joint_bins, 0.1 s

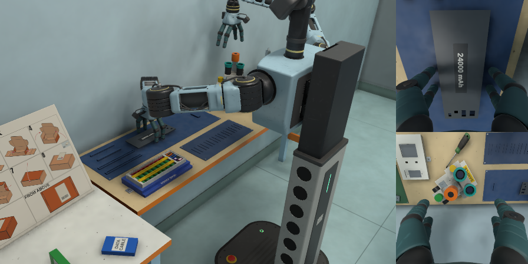R joints 123 45 -106 82 -68 101 126, 511 -256 317, 0 0 -100, 0 100 0, 112, tips 19 -66 131, 19 66 131, -19 66 131, -19 -66 131. L joints 78 40 -94 80 -97 77 40, 539 223 18, 0 1 -100, 100 0 0, 93, tips 19 54 131, 19 -55 131, -19 -54 131, -19 54 131. Torso joints 634. Base. Camera -564 1216 901, 56 -66 -51, -75 -66 3

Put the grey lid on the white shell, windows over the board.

128 128 128 128 128 128 128 255 128 128 128 128 128 128 128 128 128 128 128 128 128 128 128 128 128 128 128 212 128 128 128 128 128 128 128 128 128 128 128 128 128 128 128 128
